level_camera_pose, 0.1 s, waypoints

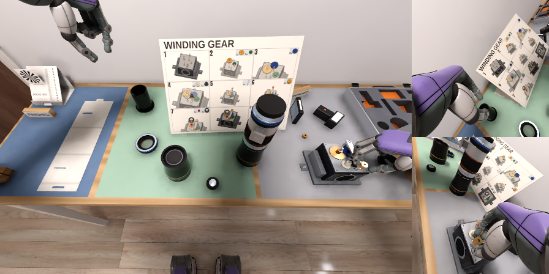R 412 408 181, 1 100 0, -67 0 74, 20, tips 15 29 124, 24 64 125, 6 64 125, -10 40 66. L -220 201 343, 0 100 0, -50 0 -87, 11, tips 15 -28 124, 15 -65 126, 6 -44 74, -10 -40 66. Base. Head 0 57. Camera 524, 0 84 54, 100 0 0
R603602295501600500433500574020t500500500i500500500m500500500r500500500 L445550336500600500450500413011t500500500i500500500m500500500r500500500 B500500500 E500500

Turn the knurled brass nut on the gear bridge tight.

R603602296500600500409500542019i500501500 L445550336500600500450500413012t500501500m500500499 E504498
